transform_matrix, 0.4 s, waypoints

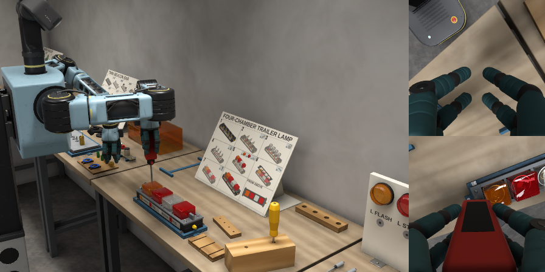R 421 14 1063, 0 -1 -100, -21 -98 1, 34, tips 18 -25 130, 19 25 130, -19 26 131, -19 -25 130. L 331 205 971, 0 0 -100, 52 85 0, 13, tips 18 14 131, 19 -15 131, -19 -14 131, -19 15 131. Base. Camera -158 -1502 1666, 44 83 -33, 88 -47 -1
right matrix: 0.978 -0.210 -0.001 0.421 -0.210 -0.978 -0.015 0.014 0.002 0.015 -1.000 1.063; gripper: 0.034; thumb: 0.018 -0.025 0.130; index: 0.019 0.025 0.130; middle: -0.019 0.026 0.131; ring: -0.019 -0.025 0.130
left matrix: -0.854 0.520 0.000 0.331 0.520 0.854 0.000 0.205 0.000 0.000 -1.000 0.971; gripper: 0.013; thumb: 0.018 0.014 0.131; index: 0.019 -0.015 0.131; middle: -0.019 -0.014 0.131; ring: -0.019 0.015 0.131
base: 0.000 0.000 0.000

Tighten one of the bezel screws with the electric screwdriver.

right matrix: 0.979 -0.202 -0.001 0.420 -0.202 -0.979 -0.017 0.013 0.002 0.017 -1.000 1.058; gripper: 0.020; thumb: 0.018 0.008 0.115; index: 0.020 -0.024 0.096; middle: -0.018 -0.024 0.095; ring: -0.018 0.024 0.096
left matrix: -0.854 0.519 -0.010 0.332 0.519 0.854 0.012 0.205 0.015 0.005 -1.000 0.971; thumb: 0.018 0.015 0.131; ring: -0.019 0.014 0.131
